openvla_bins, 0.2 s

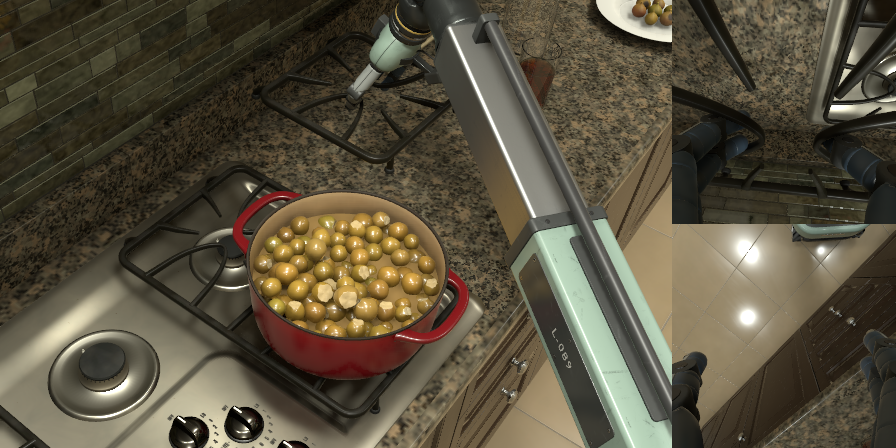R 705 -96 1219, -5 71 71, -99 6 -14, 126, tips 0 -75 146, 12 74 147, -12 74 147. L 49 -205 1262, -34 43 84, -61 58 -54, 58, tips 0 38 145, 12 -35 146, -12 -38 146. Camera 981, 5 -70 -71

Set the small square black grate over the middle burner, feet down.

128 128 128 128 128 128 255 128 128 128 128 128 128 128 128 128 102 140 104 128 128 128 88 128 128 128 128 128 128 128 128 128
